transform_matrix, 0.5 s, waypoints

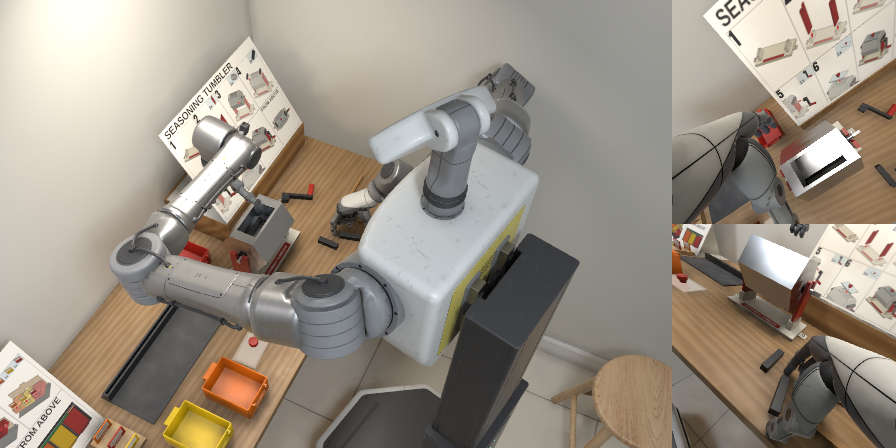R 427 -255 17, -11 22 -97, 89 46 0, 46, tips 12 8 134, 16 93 136, 7 47 80, -11 44 71. L 584 -14 257, -51 -11 -85, -83 -21 52, 104, tips 6 35 118, 25 -136 118, 6 -136 118, -11 -137 114. Base. Camera -232 614 1499, 38 -47 -80, -78 -63 0
right matrix: -0.443 0.889 -0.114 0.427 0.862 0.457 0.217 -0.255 0.245 -0.003 -0.969 0.017; gripper: 0.046; thumb: 0.012 0.008 0.134; index: 0.016 0.093 0.136; middle: 0.007 0.047 0.080; ring: -0.011 0.044 0.071
left matrix: 0.234 -0.825 -0.514 0.584 -0.972 -0.208 -0.109 -0.014 -0.017 0.525 -0.851 0.257; gripper: 0.104; thumb: 0.006 0.035 0.118; index: 0.025 -0.136 0.118; middle: 0.006 -0.136 0.118; ring: -0.011 -0.137 0.114
base: 0.000 0.000 0.000

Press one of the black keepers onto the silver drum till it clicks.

right matrix: -0.443 0.889 -0.114 0.427 0.863 0.457 0.217 -0.255 0.245 -0.003 -0.969 0.017; gripper: 0.038; thumb: 0.012 0.012 0.134; index: 0.016 0.083 0.136; ring: -0.011 0.044 0.070
left matrix: 0.234 -0.826 -0.513 0.584 -0.972 -0.208 -0.110 -0.014 -0.016 0.525 -0.851 0.257; thumb: 0.006 0.035 0.117; index: 0.025 -0.136 0.117
